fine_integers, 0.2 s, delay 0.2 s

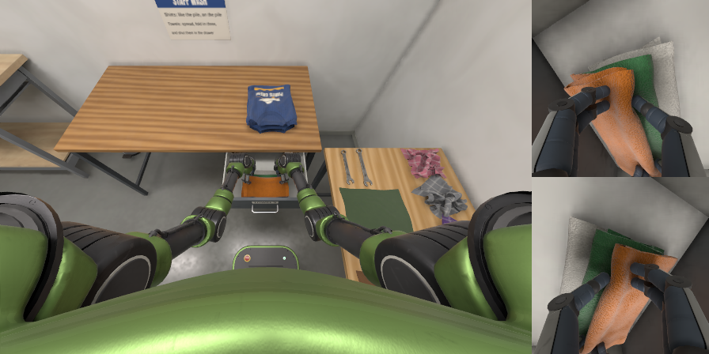R 564 -87 725, -18 0 -98, -88 -45 16, 28, tips 0 -24 145, 12 22 147, -12 22 147. L 564 93 725, -18 0 -98, 89 -43 -16, 29, tips 0 24 146, 12 -22 147, -12 -22 147. Base. Head 0 63. Camera 98 0 1663, 45 0 -89, 0 -100 0
56442,-8674,72478,25850,-15956,-2320,2821,0,-2360,14542,1151,2189,14668,-1152,2155,14660,56364,9254,72499,-25724,-16152,2313,2874,0,2389,14603,1152,-2231,14656,-1151,-2160,14679,0,0,0,-16,10994

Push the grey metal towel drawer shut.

57661,-8444,72930,25857,-15959,-2315,3208,0,-2559,14504,1151,2350,14690,-1152,2381,14654,57352,9043,72753,-25726,-16152,2319,3249,0,2520,14639,1151,-2411,14683,-1151,-2350,14719,0,-3,0,-21,10995
